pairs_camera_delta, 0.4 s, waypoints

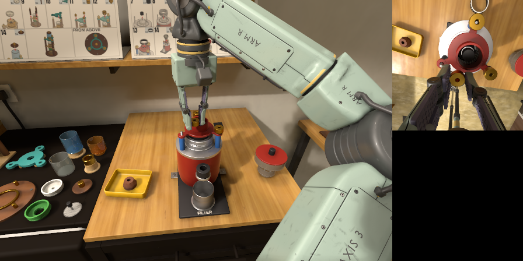R -4 -30 460, 1 82 57, 96 -16 21, 23. Base. Head -1 35. Camera 475, 0 -82 -57

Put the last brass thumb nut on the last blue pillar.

position x=-32 y=+9 z=+9 rotation rx=+0.0 ry=-15.1 rz=-10.1 grip=-9 | base forward=+0 left=+0 turn_left=+0.0 | head pan=-0.1 tilt=-0.1
